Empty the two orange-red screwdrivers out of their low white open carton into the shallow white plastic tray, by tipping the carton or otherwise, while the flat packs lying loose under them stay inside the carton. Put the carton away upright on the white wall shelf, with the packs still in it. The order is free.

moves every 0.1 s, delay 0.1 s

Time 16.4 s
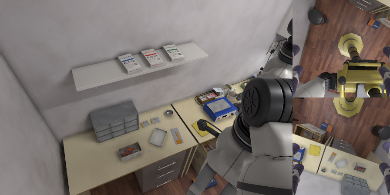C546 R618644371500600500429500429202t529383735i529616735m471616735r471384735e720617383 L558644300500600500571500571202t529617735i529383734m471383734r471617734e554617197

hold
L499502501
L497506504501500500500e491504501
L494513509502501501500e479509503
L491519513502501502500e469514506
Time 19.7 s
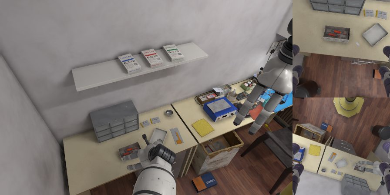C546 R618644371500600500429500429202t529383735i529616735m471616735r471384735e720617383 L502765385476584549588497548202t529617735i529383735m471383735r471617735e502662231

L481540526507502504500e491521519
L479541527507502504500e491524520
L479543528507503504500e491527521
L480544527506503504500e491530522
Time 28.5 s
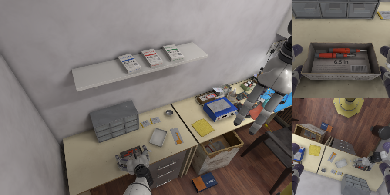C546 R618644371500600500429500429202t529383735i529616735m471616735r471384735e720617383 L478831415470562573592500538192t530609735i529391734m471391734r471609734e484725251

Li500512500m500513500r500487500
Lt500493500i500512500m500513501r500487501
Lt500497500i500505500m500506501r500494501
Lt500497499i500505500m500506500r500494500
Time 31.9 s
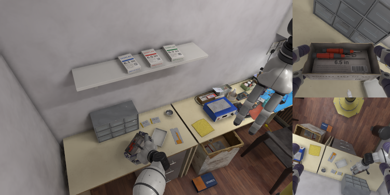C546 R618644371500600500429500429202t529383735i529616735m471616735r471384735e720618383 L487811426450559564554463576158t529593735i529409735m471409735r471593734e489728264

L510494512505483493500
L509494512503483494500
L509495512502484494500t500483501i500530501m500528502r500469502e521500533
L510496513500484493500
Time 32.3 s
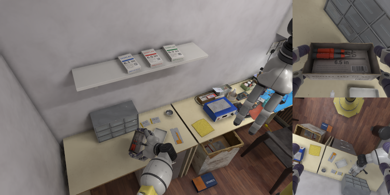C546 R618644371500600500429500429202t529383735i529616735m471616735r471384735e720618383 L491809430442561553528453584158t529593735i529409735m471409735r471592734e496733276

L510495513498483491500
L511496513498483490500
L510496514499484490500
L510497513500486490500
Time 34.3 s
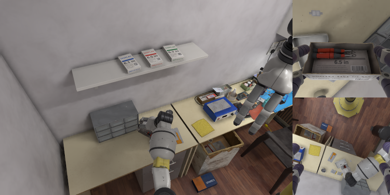C546 R618644371500600500429500429202t529383735i529616735m471616735r471384735e720617383 L513810457475591534411465528158t529593735i529409735m471409735r471592734e528743310

L511507512509485492500
L510506512509485492500
L510506512509486492500
L511506512509486492500
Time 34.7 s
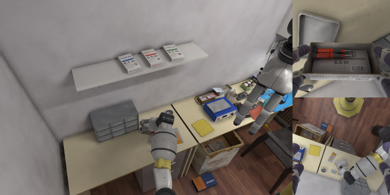C546 R618644371500600500429500429202t529383735i529616735m471616735r471384735e720617383 L518813462477589540403475500158t529593735i529409735m471409735r471592734e530747311

L511507512509486492500
L512506513509485492500
L511506512508485492500
L509505510508488493500
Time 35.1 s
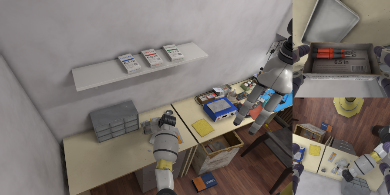C546 R618644371500600500429500429202t529383735i529616735m471616735r471384735e720617383 L523816468479586546404489475158t529593735i529409735m471409735r471593734e532751312

L507504508506491495500
L505503505505494497500
L504501504503496498500
L501501501
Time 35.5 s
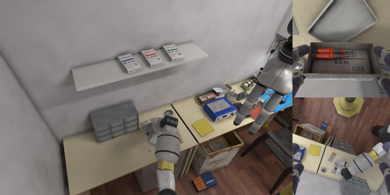C546 R618644371500600500429500429202t529383735i529616735m471616735r471384735e720617383 L526817471478584550408499461158t529593735i529409735m471409735r471593734e534755313

hold
hold
hold
L500499500502500499500
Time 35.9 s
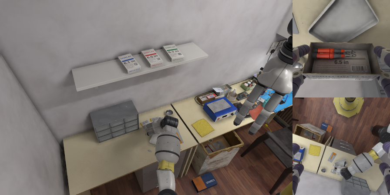C546 R618644371500600500429500429202t529383735i529616735m471616735r471384735e720617383 L526818472478584550408500461158t529593735i529409735m471409735r471593734e534755313

L500498499504500499500
L498498498506500498500
L498497499509500497500
L497498498511500495500
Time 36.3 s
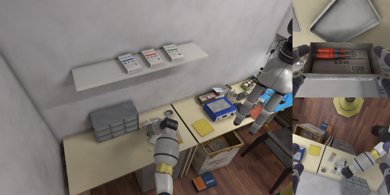C546 R618644371500600500429500429202t529383735i529616735m471616735r471384735e720617383 L526817472480581555408504460158t529593735i529409735m471409735r471593734e530758309

L497499497511500494500
L496498497510500494500
L498499497509500494500
L498500498508500493500
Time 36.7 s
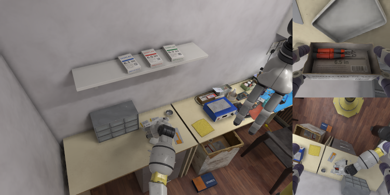C546 R618644371500600500429500429202t529383735i529616735m471616735r471384735e720617383 L525816471485573566410517461158t529593735i529409735m471409735r471593734e521766300

L497501498506500493500
L497499498504501494500
L498499498503501495500
L498498499503500494500
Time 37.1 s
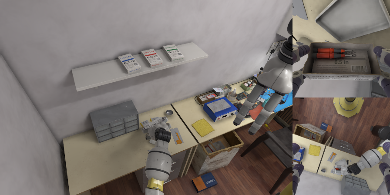C546 R618644371500600500429500429202t529383735i529616735m471616735r471384735e720617383 L524816470492569572412528462158t529593735i529409735m471409735r471593734e517771294

L497498499503500494500
L497499499503500495500
L497499499503500495500
L498499499502500496500
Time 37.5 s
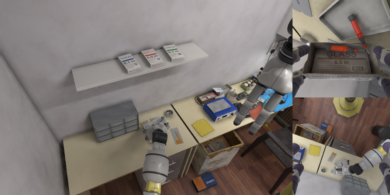C546 R618644371500600500429500429202t529383735i529616735m471616735r471384735e720617383 L523815470497567575415537463158t529593735i529409735m471409735r471593734e516774291

L499499499502500497500
L500499499502500498500
L500500499501500498500
L500500500
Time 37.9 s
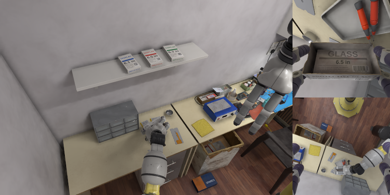C546 R618644371500600500429500429202t529383735i529616735m471616735r471384735e720617383 L523815470500565576417542464158t529593735i529409735m471409735r471593734e515776289

hold
hold
hold
L501497501498500502500
L502495502496501504500
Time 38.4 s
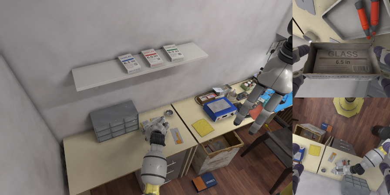C546 R618644371500600500429500429202t529383735i529616735m471616735r471384735e720617383 L523815470501565576417543464158t529593735i529409735m471409735r471593734e515777289

L505490503492502508500
L506486503489503512500i500531501m500527501
L504480500487505514500
L502476495487508515500
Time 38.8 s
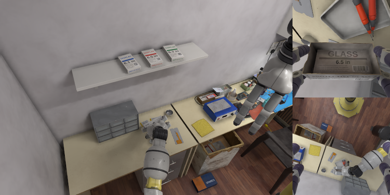C546 R618644371500600500429500429202t529383735i529616735m471616735r471384735e720617383 L524812471495572570412530464158t529593735i529409735m471409735r471593734e518768296

L496472488488512515500
L493469484489515513500
L489467481489516512500
L489468481490517512500
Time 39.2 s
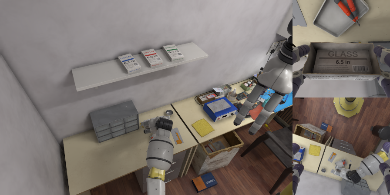C546 R618644371500600500429500429202t529383735i529616735m471616735r471384735e720617383 L523801466489580559403504477158t529593735i529409735m471409735r471593734e519753301

L490468480490518512500
L490467480490518512500
L490466480490517511500
L490468480490517511500
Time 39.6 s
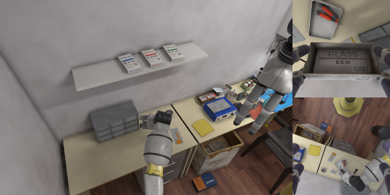C546 R618644371500600500429500429202t529383735i529616735m471616735r471384735e720617383 L519787457488585551402483505158t529593735i529409735m471409735r471593734e516740300

L489467480490517512500
L489467480490517512500
L490467480490517512500
L491469481490517512500
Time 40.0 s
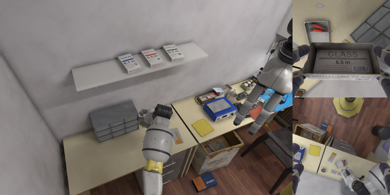C546 R618644371500600500429500429202t529383735i529616735m471616735r471384735e720617383 L514773448484589543412468534158t529593735i529409735m471409735r471593734e515728299

L491468480490517512500
L491467479490517512500
L490467480490517512500
L490468480490517512500
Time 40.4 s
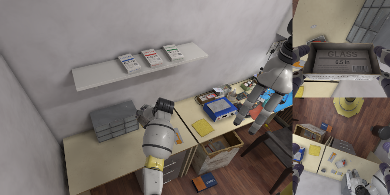C546 R618644371500600500429500429202t529383735i529616735m471616735r471384735e720617383 L510759439478591536431459560158t529593735i529409735m471409735r471593734e514716297

L491469480491516511500
L490468480491517512500
L489467481491516513500
L489468484493516513500
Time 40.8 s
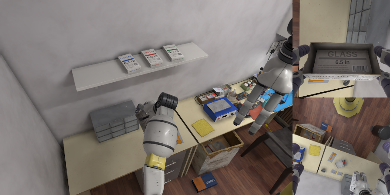C546 R618644371500600500429500429202t529383735i529616735m471616735r471384735e720617383 L506746430470590531459458581158t529593735i529409735m471409735r471593734e513706293

L487468489495515513500
L482466492497515515500
L480464496500515516500
L478462499502516516500
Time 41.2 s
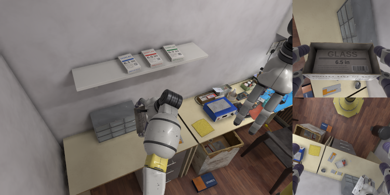C546 R618644371500600500429500429202t529383735i529616735m471616735r471384735e720617383 L499731425459585533489460591158t529593735i529409735m471409735r471593734e512697287

L477462499502516516500
L477464499502515516500
L478465500503515516500
L477463500504516517500
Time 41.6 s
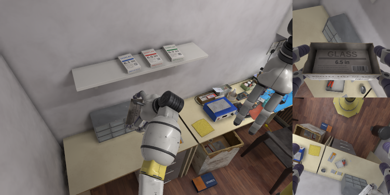C546 R618644371500600500429500429202t529383735i529616735m471616735r471384735e720617383 L489715425449573546522460589158t529593735i529409735m471409735r471593734e507691278

L476463499504516516500
L477465499503516515500
L477464500503516516500
L476463500504517517500
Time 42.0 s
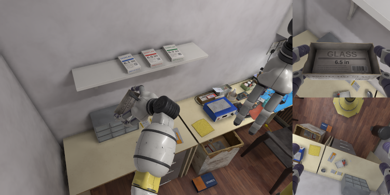C546 R618644371500600500429500429202t529383735i529616735m471616735r471384735e720617383 L479698426446558561552467578158t529593735i529409735m471409735r471593734e500688266

L475463499504517516500
L474465499504516516500
L475465500504516516500
L475464501504516515500
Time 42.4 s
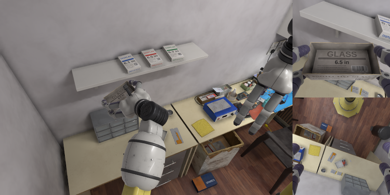C546 R618644371500600500429500429202t529383735i529616735m471616735r471384735e720617383 L468681427450542575577482561158t529593735i529409735m471409735r471593734e494688255

L471462504504514514500
L469464508504512511500
L468468514503508507500
L468471518503503504500
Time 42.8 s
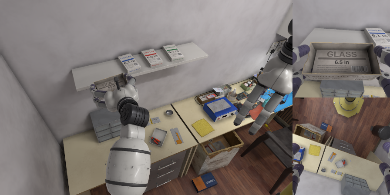C546 R618644371500600500429500429202t529383735i529616735m471616735r471384735e720617383 L457665429460531586590498543158t529593735i529409735m471409735r471593734e492689250

L477479516503500501500
L485487510
L493494504
hold
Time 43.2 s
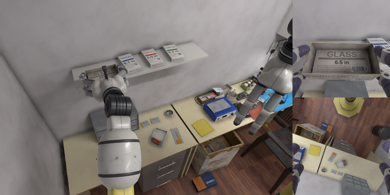C546 R618644372500600500429500429202t529383735i529616735m471616735r471384735e720617383 L447655436463529588592500538158t529593735i529409735m471409735r471593734e497687259

hold
L500501501
hold
hold
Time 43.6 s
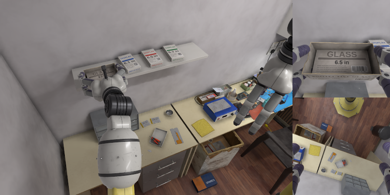C546 R618644371500600500429500429202t529383735i529616735m471616735r471384735e720617383 L447655436462528588592500540158t529593735i529409735m471409735r471593734e497688259

L498501504
L496502510
L492505519m500526501r500470501
L489507525
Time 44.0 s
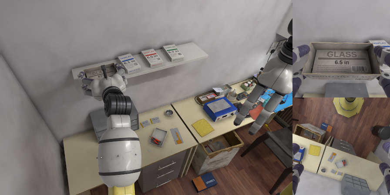C546 R618644371500600500429500429202t529383735i529616735m471616735r471384735e720617383 L446656438462528588592500540158t529593735i529409735m471409735r471593734e498688262

L487509531
L485509534
L487510531
L489511525
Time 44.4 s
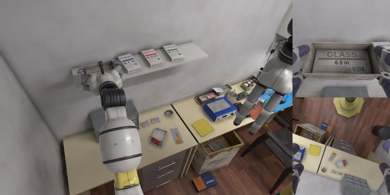C546 R618644371500600500429500429202t529383735i529616735m471616735r471384735e720617383 L440659451464528589592499538158t529593735i529409735m471409735r471593734e507689277

L492510516
L495509509
L497507505
L498507503
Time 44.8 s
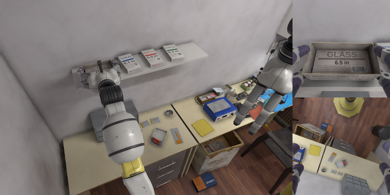C546 R618644371500600500429500429202t529383735i529616735m471616735r471384735e720617383 L437665459463528589592499539158t529593735i529409735m471409735r471593734e515691288

L499505502
L499504501i500531502r500471502
hold
hold
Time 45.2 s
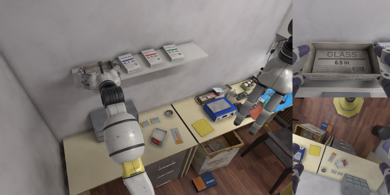C546 R618644371500600500429500429202t529383735i529616735m471616735r471384735e720617383 L437666459462527588592500540158t530593735i529409735m471409735r471593734e514692288

L499505502t500488501i500524502m500518501r500478502
L498505503t500491501i500518502m500513501r500483502
L498505504t500493501i500515501m500511501r500487502
L497506505t500495500i500512501m500509501r500489501
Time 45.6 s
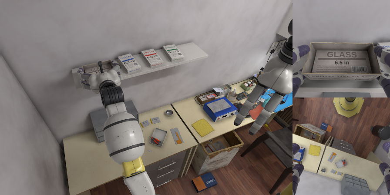C546 R618644371500600500429500429202t529383735i529616735m471616735r471384735e720617383 L436666460462527588592500540158t530593735i529409735m471409734r471593734e515691288

Lt500496501i500511501m500507502r500490502
L498505504500500500500t500497501i500507501m500505501r500493501
L499504503t500499500i500502500m500502500r500497500
Lt500501500i500499500m500499500r500501500
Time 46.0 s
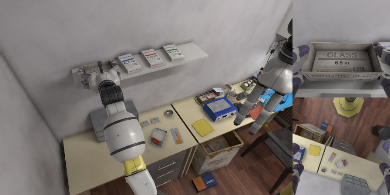C546 R618644371500600500429500429202t529383735i529616735m471616735r471384735e720617383 L436667461462528588592500539160t530594735i529409735m471408735r471594734e517691290

Lt500503500i500497500m500497500r500503500
Lt500505500i500495500m500495500r500505500
L499500500t500515499i500483500m500483500r500516500
Lt500511500i500486500m500486500r500513501
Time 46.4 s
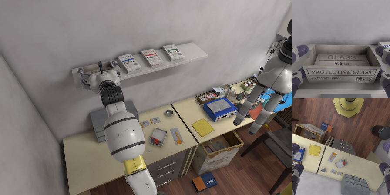C546 R618644371500600500429500429202t529383735i529616735m471616735r471384735e720617383 L436668461462528588592500540168t530598735i529404735m471404734r471598734e517692291

Lt500508499i500490499r500508500
Lt500502500
Lt499500500r500499500
hold
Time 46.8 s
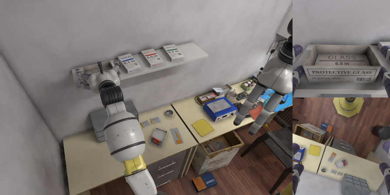C546 R618644371500600500429500429202t529383735i529616735m471616735r471384735e720617383 L436668461462528588592500540192t530609734i529392735m471391734r471609734e517692291

Lt500499500
hold
L501498497
L503495493
L505491488
